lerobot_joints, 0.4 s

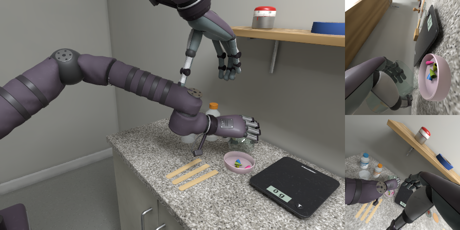R joints -51 20 -15 87 -37 58 47, 599 -8 321, 0 0 -100, 100 0 0, 114, tips 15 -24 137, 21 109 141, 4 109 141, -13 110 136, -28 111 118. L joints 12 56 42 82 26 -19 -121, 830 8 61, 78 8 -63, -41 82 -41, 40, tips 16 -13 138, 21 -70 139, 5 -66 140, -12 -76 135, -28 -90 121. Torso joints 494. Camera 233 -373 456, 55 73 -41, 80 -60 2
{"right_j1.pos": -51.1, "right_j2.pos": 20.4, "right_j3.pos": -14.9, "right_j4.pos": 86.7, "right_j5.pos": -37.1, "right_j6.pos": 58.0, "right_j7.pos": 46.9, "right_grip.pos": 100, "right_thumb_x.pos": 15.1, "right_thumb_y.pos": -24.4, "right_thumb_z.pos": 137.4, "right_index_x.pos": 21.1, "right_index_y.pos": 109.2, "right_index_z.pos": 140.6, "right_middle_x.pos": 3.9, "right_middle_y.pos": 109.5, "right_middle_z.pos": 140.5, "right_ring_x.pos": -12.6, "right_ring_y.pos": 110.0, "right_ring_z.pos": 135.9, "right_little_x.pos": -28.1, "right_little_y.pos": 111.1, "right_little_z.pos": 118.2, "left_j1.pos": 12.1, "left_j2.pos": 55.6, "left_j3.pos": 42.0, "left_j4.pos": 81.7, "left_j5.pos": 25.9, "left_j6.pos": -18.9, "left_j7.pos": -120.6, "left_grip.pos": 35, "left_thumb_x.pos": 15.8, "left_thumb_y.pos": -13.4, "left_thumb_z.pos": 138.2, "left_index_x.pos": 21.2, "left_index_y.pos": -69.6, "left_index_z.pos": 139.1, "left_middle_x.pos": 4.8, "left_middle_y.pos": -66.4, "left_middle_z.pos": 139.6, "left_ring_x.pos": -12.5, "left_ring_y.pos": -75.5, "left_ring_z.pos": 135.2, "left_little_x.pos": -27.9, "left_little_y.pos": -90.2, "left_little_z.pos": 121.0, "t1.pos": 494.5}

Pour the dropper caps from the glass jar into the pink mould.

{"right_j1.pos": -51.1, "right_j2.pos": 20.4, "right_j3.pos": -14.9, "right_j4.pos": 86.7, "right_j5.pos": -37.1, "right_j6.pos": 58.0, "right_j7.pos": 46.9, "right_grip.pos": 100, "right_thumb_x.pos": 15.1, "right_thumb_y.pos": -24.4, "right_thumb_z.pos": 137.4, "right_index_x.pos": 21.1, "right_index_y.pos": 109.2, "right_index_z.pos": 140.6, "right_middle_x.pos": 3.9, "right_middle_y.pos": 109.5, "right_middle_z.pos": 140.5, "right_ring_x.pos": -12.6, "right_ring_y.pos": 110.0, "right_ring_z.pos": 135.9, "right_little_x.pos": -28.1, "right_little_y.pos": 111.1, "right_little_z.pos": 118.2, "left_j1.pos": 2.3, "left_j2.pos": 51.2, "left_j3.pos": 23.1, "left_j4.pos": 71.4, "left_j5.pos": 44.8, "left_j6.pos": 1.1, "left_j7.pos": -110.2, "left_grip.pos": 22, "left_thumb_x.pos": 17.4, "left_thumb_y.pos": -40.5, "left_thumb_z.pos": 134.7, "left_index_x.pos": 20.2, "left_index_y.pos": -50.2, "left_index_z.pos": 134.7, "left_middle_x.pos": 4.6, "left_middle_y.pos": -55.7, "left_middle_z.pos": 135.3, "left_ring_x.pos": -12.2, "left_ring_y.pos": -67.6, "left_ring_z.pos": 132.7, "left_little_x.pos": -27.9, "left_little_y.pos": -89.8, "left_little_z.pos": 121.1, "t1.pos": 494.5}
